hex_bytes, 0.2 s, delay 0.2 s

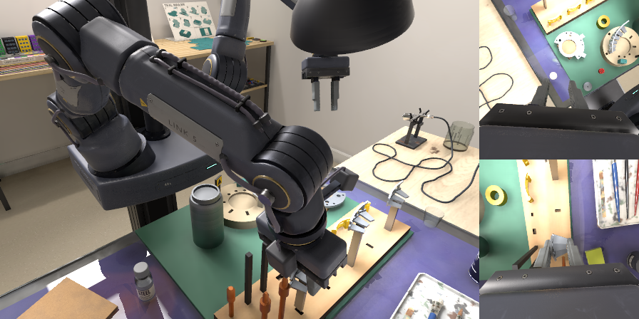R 96 384 307, 20 97 17, 65 0 -76, 27. L 223 289 762, 4 91 -42, -100 0 -9, 35. Base. Camera 488, 0 51 86, 100 0 0

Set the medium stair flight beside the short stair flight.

83A79768478D7FF9C5C62800800800800800800AEB800800800
